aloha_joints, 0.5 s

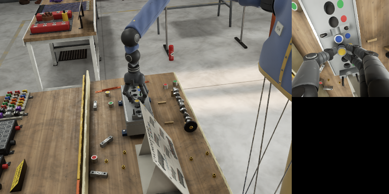R joints 92 52 -115 102 -67 -4 -19, 723 -384 151, 0 0 -100, -93 37 0, 18, tips 0 -19 176, 15 22 178, -15 22 178. Torso joints 898. Base. Camera 873 1090 1081, -12 -84 -52, -98 17 -5
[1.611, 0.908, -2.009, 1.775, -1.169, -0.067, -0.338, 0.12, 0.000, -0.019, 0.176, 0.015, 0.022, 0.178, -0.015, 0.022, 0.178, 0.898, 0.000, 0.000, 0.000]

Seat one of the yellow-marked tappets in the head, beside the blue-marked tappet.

[1.623, 0.904, -2.030, 1.775, -1.156, -0.061, -0.336, 0.02, 0.000, -0.003, 0.170, 0.015, 0.009, 0.173, -0.015, 0.008, 0.173, 0.898, 0.000, 0.000, 0.000]
